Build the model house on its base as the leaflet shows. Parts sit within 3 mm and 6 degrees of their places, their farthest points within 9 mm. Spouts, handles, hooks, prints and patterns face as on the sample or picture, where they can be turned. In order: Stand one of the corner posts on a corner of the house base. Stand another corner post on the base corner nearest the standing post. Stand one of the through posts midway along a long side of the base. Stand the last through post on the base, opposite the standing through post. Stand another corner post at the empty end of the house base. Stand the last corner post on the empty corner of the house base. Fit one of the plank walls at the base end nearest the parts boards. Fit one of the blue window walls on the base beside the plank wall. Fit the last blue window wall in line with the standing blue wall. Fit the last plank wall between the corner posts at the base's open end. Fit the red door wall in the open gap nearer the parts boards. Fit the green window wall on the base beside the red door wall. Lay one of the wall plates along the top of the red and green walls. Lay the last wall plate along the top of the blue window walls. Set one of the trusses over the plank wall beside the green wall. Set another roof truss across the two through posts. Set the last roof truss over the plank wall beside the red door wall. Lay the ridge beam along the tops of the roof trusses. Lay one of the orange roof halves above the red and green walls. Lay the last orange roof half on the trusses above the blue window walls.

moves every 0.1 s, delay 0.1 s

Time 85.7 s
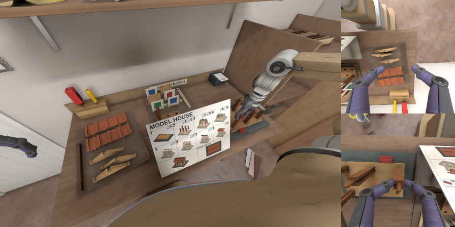C549 R601624346500600501407500464015t500486645i500517645e625532303 L409569271500600500407500463059t500538646i500462647e385491222 E479550

R501507498
hold
hold
hold
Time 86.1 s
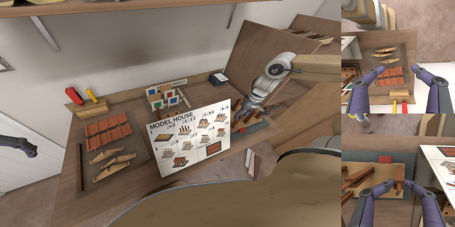C549 R601626346500600501407500464015t500486645i500517645e625533304 L409569271500600500407500463059t500538646i500462647e385491222 E479550

R501500498t500516493i500475489
R500499498t500503499i500495499
R500499498t500498500i500501500
R500497498t500497500i500503500
R500489498t500493500i500506500
R500480498t500491500i500507500
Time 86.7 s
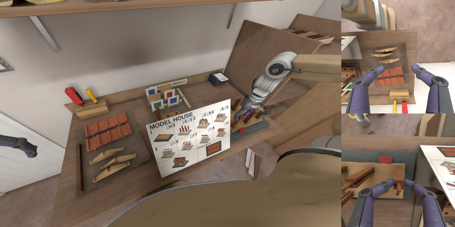C549 R601625346500600500407500464020t500483645i500520646e625533303 L409569271500600500407500463059t500538646i500462647e385491222 E479550

R499475498t500493501i500505501
R499476500t500497501i500502501
R499481511
R499486523501500500500i500499500
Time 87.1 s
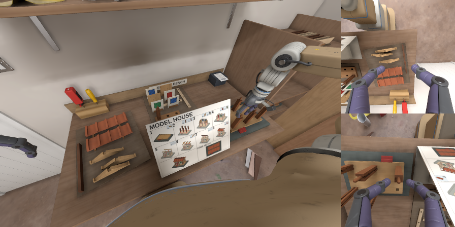C549 R601617346500600501407500464035t500475646i500526647e626531302 L409569271500600500407500463059t500538646i500462647e385491222 E479550

R499488536502500500500
R498486544503500500500
R488485542503500501500
R477484537503500501500
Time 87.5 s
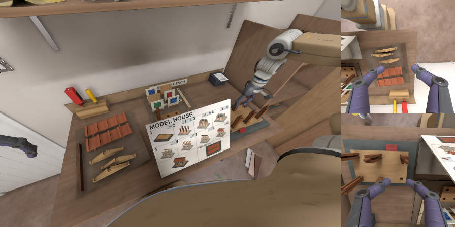C549 R601612360499600502407500464034t500475646i500525647e617527310 L409569271500600500407500463059t500538646i500462647e385491222 E479550

R464486525503500500500
R453488515504500501500
R447490506504499501500
R446492500503500501500
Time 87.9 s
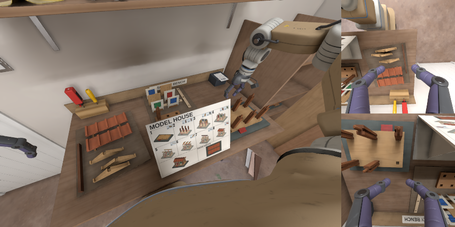C550 R587606373498600507407500464034t500475646i500525647e605524318 L409569271500600500407500463059t500538646i500462647e385491221 E479550

R445493496503500501500
R445494494503500502500
R445495494503499502500e475496509
R445497493503499502500e469492509
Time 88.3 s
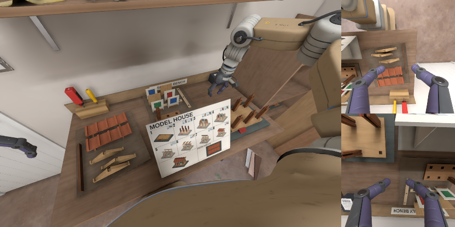C549 R564604372497599511407501464034t500475646i500525647e596523322 L409569271500600500407500463059t500538646i500462647e385491221 E479550

R446499493503500501500e467493508
R446500493503500501500e462498509
R445502494503500502500e461502508
R447504494502500502500
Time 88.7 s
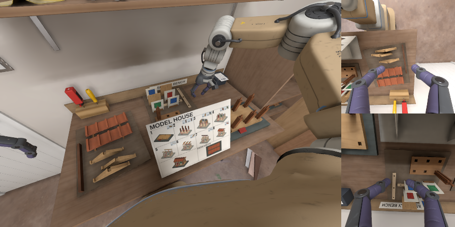C549 R541604370495599515407501463034t500475646i500525647e583520326 L409569271500600500407500463059t500538646i500462647e385491221 E479550

R447506494503500502500
R447508494503500502500
R447510494503499502500
R448511495503499501500
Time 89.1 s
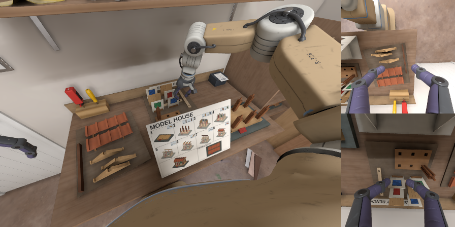C549 R518607368493598519407500464034t500475646i500525647e566523327 L409569271500600500407500463059t500538646i500462647e385491221 E479550

R448512495503500501500
R449513494503500502500
R456511495503500502500
R465509497503500501500
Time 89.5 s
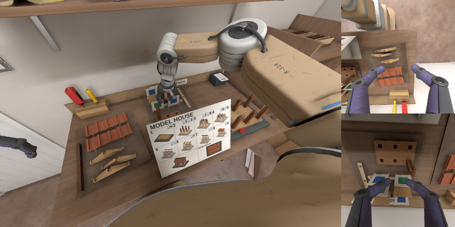C549 R495613367492597522407500463034t500475646i500525647e546528324 L409569271500600500407500463059t500538646i500462647e386491221 E479550

R479511498
R492512498
R500508499
hold
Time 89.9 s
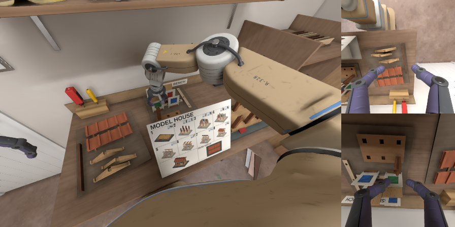C549 R485618366491597524407501463034t500475646i500525647e534534320 L410569271500600500407500463059t500538646i500462647e386491221 E479550

hold
hold
R503506497500499501500
R504514496
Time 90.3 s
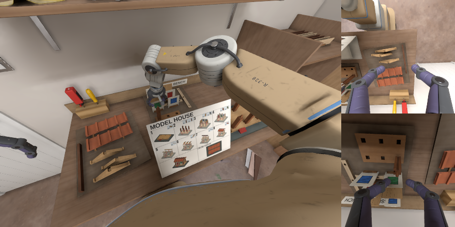C549 R484619366491597524407501463034t500475646i500525647e534535320 L409569271500600500407500463059t500538646i500462647e385491221 E479550

R505520497
R503521498
R502517498500499500500
R502513498
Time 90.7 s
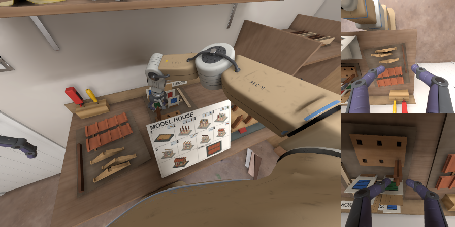C549 R485627366490597524407500462034t500475646i500525647e535539320 L409569271500600500407500463059t500538646i500462647e385491221 E479550

hold
R502501499
hold
hold
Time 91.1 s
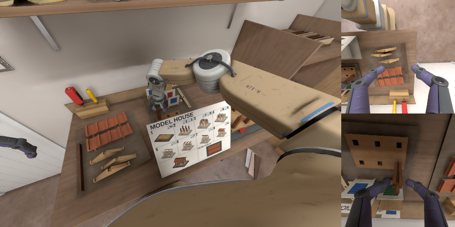C549 R485631366490597524408500462034t500475646i500525647e534542320 L409569271500600500407500463059t500538646i500462647e385491221 E479550

Rt500505500i500495500
hold
Rt500505500i500495500
Rt500505500i500495500
Rt500505500i500495500
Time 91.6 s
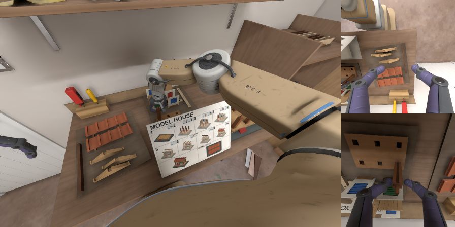C549 R485631366490597524408500462024t500480646i500521647e534542320 L409569271500600500407500463059t500538646i500462647e386491221 E479550

Rt500505500i500495500
Rt500505498i500492497
Rt500515493i500476489
Rt500524487i500463479
Rt500527485i500461476
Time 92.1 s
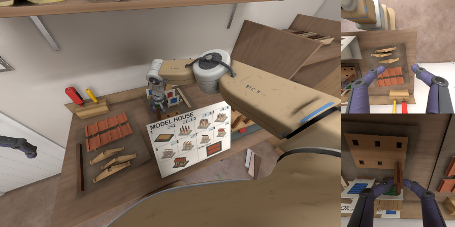C549 R485630366490597524408500462016t500484646i500517646e534542320 L409569271500600500407500463059t500538646i500462647e386491221 E479550

R502497498i500461476
R503489498
R504480499
R511479501
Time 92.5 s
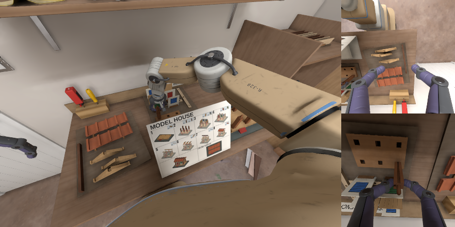C549 R485628366490597524408500462015t500485645i500516646e535541320 L409569271500600500407500463059t500538646i500462647e386491221 E479550

R520482503
R534485506
R546483510
R553483511e545483512
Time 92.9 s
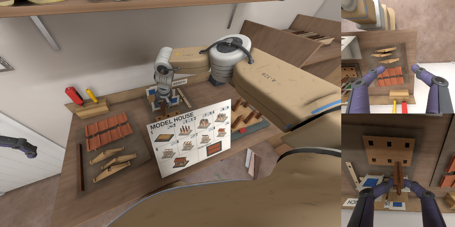C549 R495621368490596524408500462015t500485645i500516646e544535324 L410569271500600500407501463059t500538646i500462647e386491221 E479550

R554483511499501500500
R553484511
R555484512
R554485512
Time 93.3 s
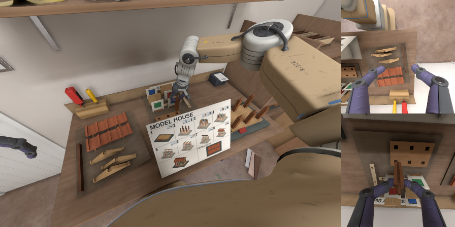C549 R517614373490597524407500462015t500485645i500516646e564528328 L409569271500600500407500463059t500538646i500462647e385491221 E479550

R555486511
R555487511
R554488510
R555488511
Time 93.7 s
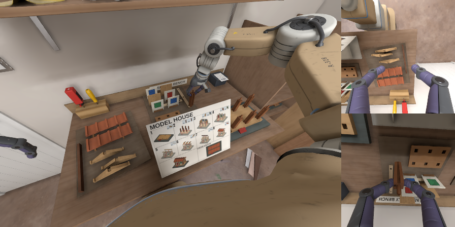C549 R540609379490597524407499462015t500485645i500516646e583526327 L409569271500600500407500463059t500538646i500462647e385491221 E479550

R554489510e526494491
R554491508
R554493505500501499500
R555498499
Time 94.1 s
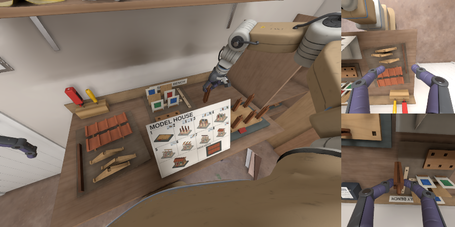C549 R563605383490597523407499462015t500485645i500516646e596523322 L409569271500600500407500463059t500538646i500462647e385491221 E479550

R553504492
R546513481
R539520472
R528521471
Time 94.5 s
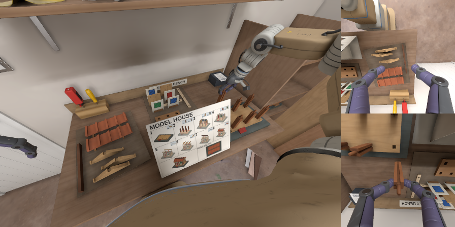C549 R584609378490597523407500463015t500485645i500516646e610526315 L409569271500600500407500463059t500538646i500462647e385491221 E479550

R520519475
R510517486
R504516494
R500509498
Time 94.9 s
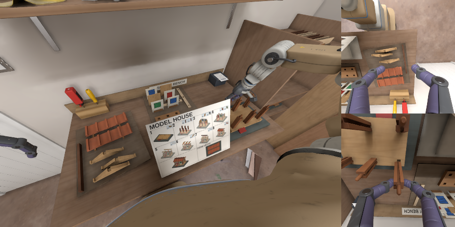C549 R592618371491597523407500463015t500485645i500516646e620531308 L409569271500600500407500463059t500538646i500462647e384491222 E479550

R499502498
hold
hold
hold
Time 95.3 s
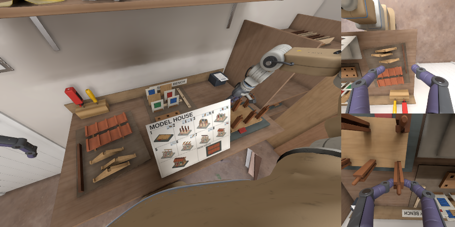C549 R592620370491597523407500463015t500485645i500516646e620533308 L409569271500600500407500463059t500538646i500462647e385491221 E479550

hold
R498498499
R497497499
R497497499
hold
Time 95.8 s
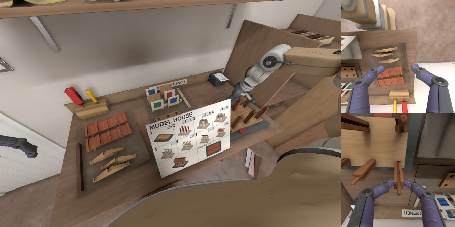C549 R591620371491597523407500463015t500485645i500516646e620532308 L409569271500600500407500463059t500538646i500462647e385491222 E479550

hold
hold
R500501499500500502500
R501504500500500504500
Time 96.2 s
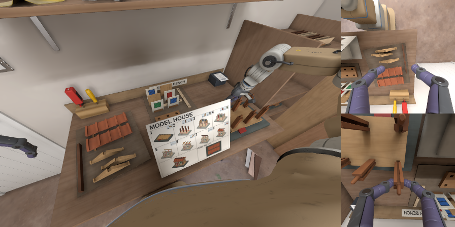C549 R591620371490597523407500463015t500485645i500516646e620532308 L409569271500600500407500463059t500538646i500462647e385491222 E479550

R501507499500499503500
R501507498
R500507498
R499507498
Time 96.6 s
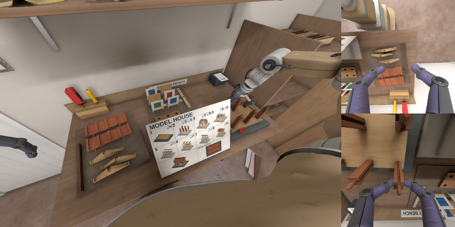C549 R591623371487596523407496462015t500485645i500517646e620534308 L409569271500600500407500463059t500538646i500462647e385491222 E479550

R499508498
R500509498t500525487
hold
hold
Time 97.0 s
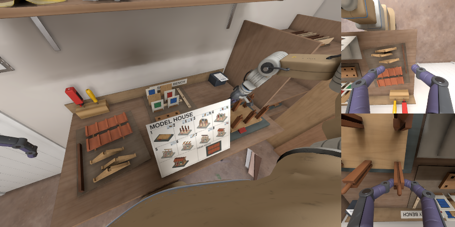C549 R591626371487596523407496462014t500486644i500517646e620535309 L409569271500600500407500463059t500538646i500462647e385491222 E479550

hold
R503503498
hold
R503502498
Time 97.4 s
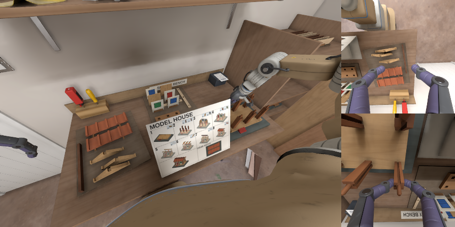C549 R592626372487596524407496462014t500486645i500517646e620535309 L409569271500600500407500463059t500538646i500462647e385491222 E479550

hold
hold
R500499499500500500500
hold
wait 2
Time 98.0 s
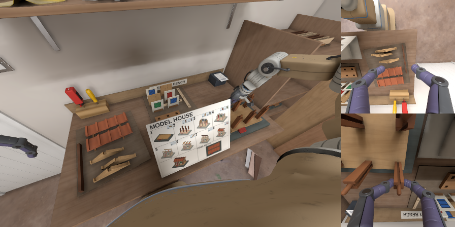C549 R592626372486596523408496462015t500486645i500517646e620535309 L409569271500600500407500463059t500538646i500462647e385491222 E479550

R500498499t500524488i500460475
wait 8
R500501498t500514494i500476489
R501503497499501500500t500501500i500497500
Rt500498500i500502500
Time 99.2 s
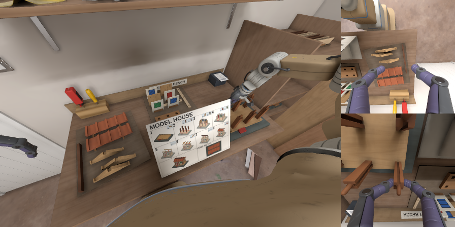C549 R592626372486596524407496462015t500485645i500517646e620535309 L409569271500600500407500463059t500538646i500462647e385491222 E479550

R501501498t500496500i500504500
R501491499t500493500i500506500
R500480498t500492501i500507500
R499474498i500505500
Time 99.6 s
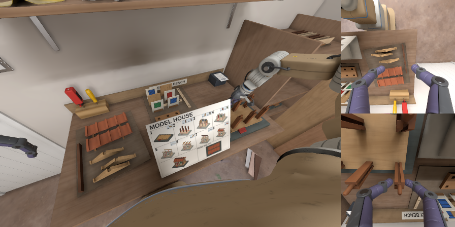C550 R592624371487596523407496463027t500479645i500522647e620535308 L409569271500600500407500463059t500538646i500462647e385491221 E479550

R498474499i500502500
R492476505
R485476512499500499500
R477474517498500498500
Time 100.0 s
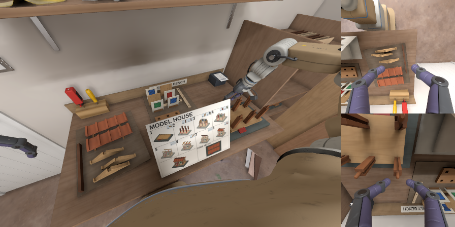C549 R590615373486596523407496463034t500475646i500526647e620532308 L409569271500600500407500463059t500538646i500462647e384491222 E479550

R469471517497500498500
R460470508497500498500
R454471496497500498500
R452475485497500498500e472482512
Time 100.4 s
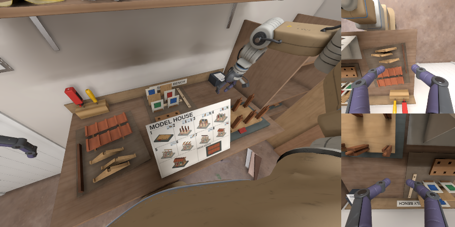C550 R576603378489598519407497463034t500475646i500526647e608525316 L409569271500600500407500463059t500538646i500462647e385491221 E479550

R452477479497500498500e473479509
R453480475496500498500e472478507
R453481472496500498500e471477505
R455482470496500498500e471479504
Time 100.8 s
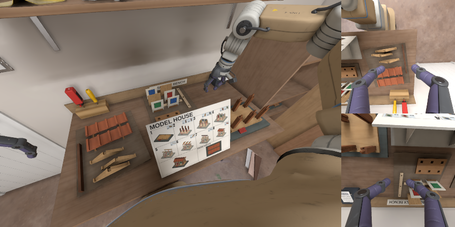C549 R556594370492599514407498464034t500475646i500526647e598517320 L409569271500600500407500463059t500538646i500462647e385491221 E479550

R458482468496500499500e472478501
R462480464496500499500e474475497
R468477460496500499500e478475494
R478474456496500499500e487473489
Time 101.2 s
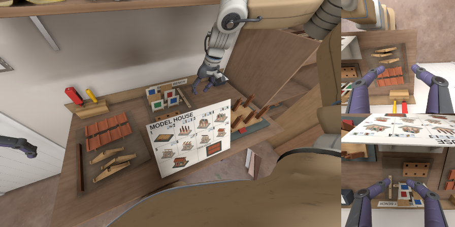C549 R539587356495599509407499464034t500475646i500526647e587507320 L409569271500600500407500463059t500538646i500462647e385491221 E479550

R490472454496500499500e496474485
R506471454496500498500e508474480
R518472455496500498500e518477477
R525474458495500499500e524484478
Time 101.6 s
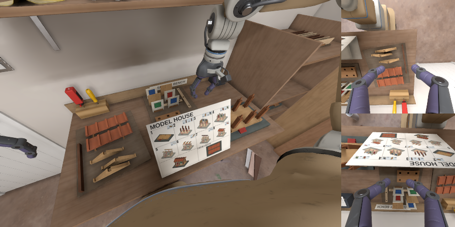C549 R537575337498600505407500464034t500475646i500526647e587495313 L409569271500600500407500463059t500538646i500462647e385491221 E479550

R526476462495500499500e525486477
R521480470496500499500e519487478
R515486478497500499500e512491484
R508492487
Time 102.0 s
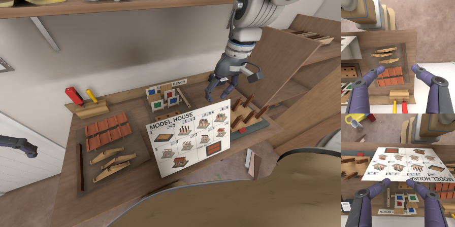C549 R546567323500600501407500464034t500475646i500526647e596489303 L409569271500600500407500463059t500538646i500462647e385491222 E479550

hold
hold
hold
hold
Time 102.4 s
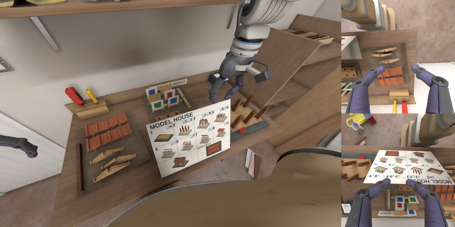C549 R548566321500600499407500464034t500475646i500526647e599488301 L409570271500600500407500463059t500538646i500462647e385491222 E479550

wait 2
R501499498
hold
R501499499
hold
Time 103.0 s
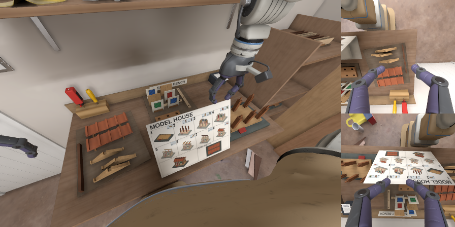C549 R548566321500600499407500464034t500475646i500526647e599488301 L409569271500600500407500463059t500538646i500462647e385491222 E479550

hold
R500501498e499506505 L501501499e498506504
R500506498e500520512 L501507499e492520508
R501514499e500533517 L500514499e490533510
R501522500e500535514 L500521499e492534508
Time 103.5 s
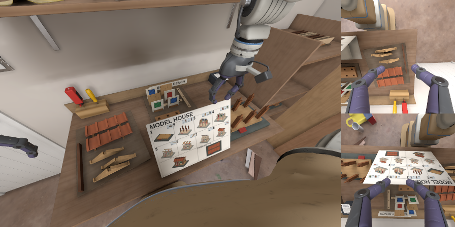C549 R548566321500600499407500464034t500475646i500526647e599490303 L409570271500600500407500463059t500538646i500462647e383493223 E479550

R501527499e499531509 L500527499e495530506
R500523498e499524504 L501524498e498524503
R500519498e498520501 L501519498e500521502
R501518498e498520500 L501518498e501520502
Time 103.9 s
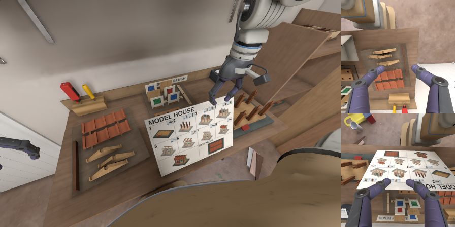C549 R548568321500600499407500464034t500475646i500526647e600495306 L409572271500600500407500463059t500538646i500462647e381497225 E479550

R501520498e498521501 L501519499e501521502
R500521499e498522501 L500520499e500521502
R500516499e498519500 L500517499e501519501
R500510499e498515499 L500510499e502515500
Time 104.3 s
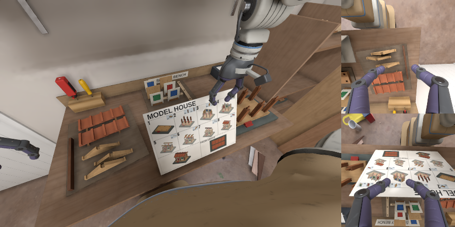C549 R548567320500600499407500464034t500475646i500526647e600494306 L409571270500600500407500463059t500538646i500462647e381497225 E479550

hold
R501499498 L501499498
hold
hold
